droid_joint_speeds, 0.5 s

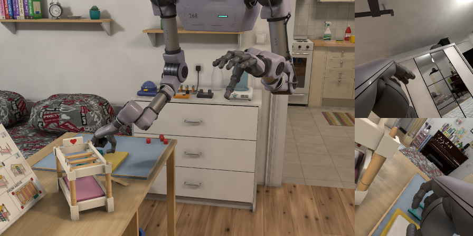R joints -19 -1 84 -51 -58 92, 295 -371 86, 0 -12 -99, 38 -92 11, 15, tips 16 26 108, 23 68 110, 5 43 74, -11 40 66, -27 38 60. L joints -17 7 136 22 -26 -4, 476 232 478, 80 -27 -54, -56 -1 -83, 96, tips 15 12 123, 26 -105 124, 5 -106 125, -16 -106 122, -40 -102 103. Torso joints 659. Base. Camera 1448 641 679, -83 -48 -28, -49 87 0

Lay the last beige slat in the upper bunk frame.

[0.02, -0.04, -0.04, 0.00, 0.10, -0.13, 0.84, 0.000, 0.000, 0.000, 0.000, 0.000, 0.000, 0.000, 0.000, 0.000, 0.000, 0.000, 0.000, 0.000, 0.000, 0.000, 0.00, 0.00, 0.00, 0.00, 0.00, 0.00, 0.00, 0.000, 0.000, 0.000, 0.000, 0.000, 0.000, 0.000, 0.000, 0.000, 0.000, 0.000, 0.000, 0.000, 0.000, 0.000, 0.000, 0.000, -0.001, 0.000]
